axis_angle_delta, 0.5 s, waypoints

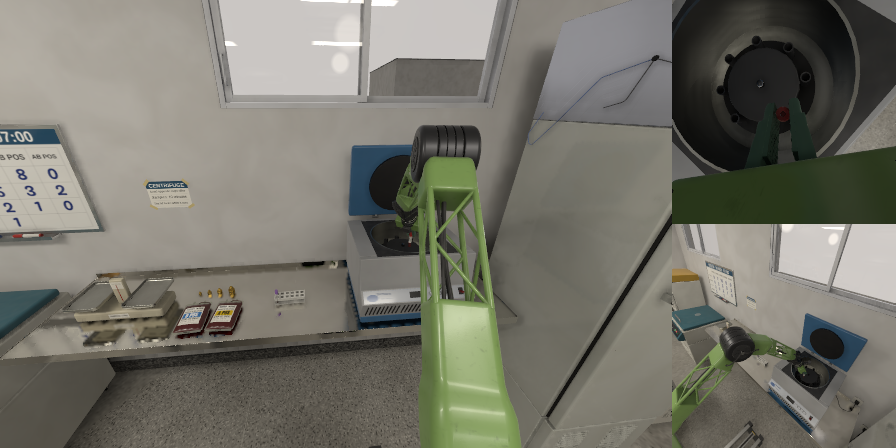R 994 -385 393, 40 -40 -82, -70 -71 0, 15. Base. Camera 31 176 951, 89 -18 -43, -20 -98 0

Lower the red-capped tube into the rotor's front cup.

position: -0.2 -0.8 -1.4; rotation: -0.66 -0.67 -0.34 0.1; gripper: 0.0
